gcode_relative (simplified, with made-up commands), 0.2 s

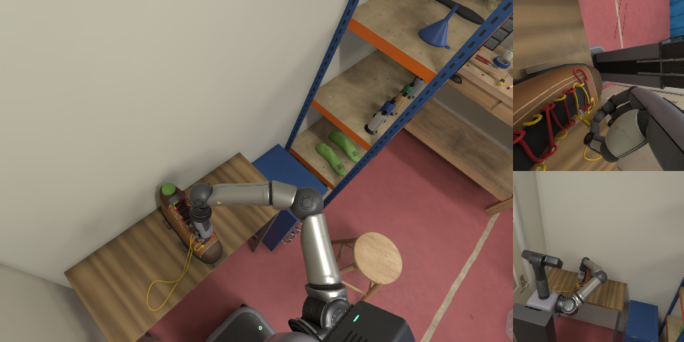R 502 -72 136, 35 42 -84, -88 -15 -44, 0, tips 15 32 91, 16 46 92, 5 38 54, -8 35 49. Base. Camera 251 88 1043, 27 -46 -84, -68 -71 17

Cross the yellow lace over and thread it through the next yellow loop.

G91 G1 X1.9 Y-1.9 Z-9.4
